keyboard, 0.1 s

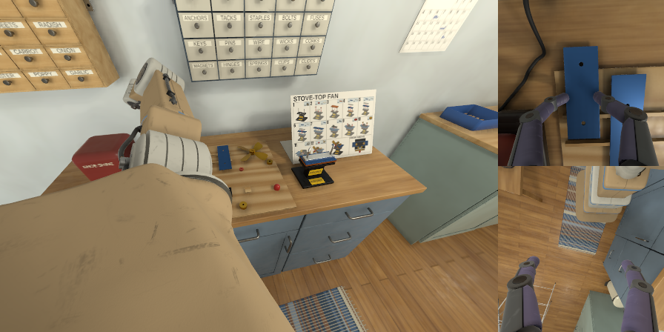R 330 266 -133, 0 100 0, -42 0 91, 126, tips 0 -74 146, 0 74 147. L -368 486 643, -3 99 16, 98 0 19, 38, tips 0 28 145, 0 -27 146. Base. Head 65 42. Camera 520, 0 67 74, 100 0 0

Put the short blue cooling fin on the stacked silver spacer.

L> d4 r6 w1 x15 thumb 0 -1 0 index 0 1 -1
